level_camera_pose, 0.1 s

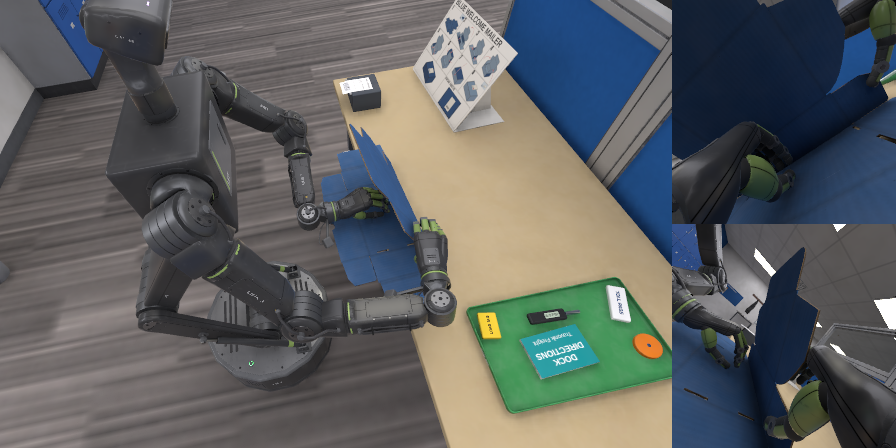R 160 803 518, 6 70 72, -4 -71 70, 61, tips 15 9 125, 21 84 125, 4 85 125, -12 85 122, -27 83 111. L 77 863 662, 76 63 19, -61 78 -16, 7, tips 16 -38 123, 21 -61 126, 4 -60 125, -12 -61 122, -28 -63 109. Base. Camera 1664, -6 81 58, 100 7 0
R540701380506570572496429570061t500500500i500500500m500500500r500500500l500500500 L519716415576563519439578484007t500500500i500500500m500500500r500500500l500500500 B500500500

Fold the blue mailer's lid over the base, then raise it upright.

R541700380498568573508427568061t500501500i501500500l499504499 L519718416574564519438577484028t496522504l500499500
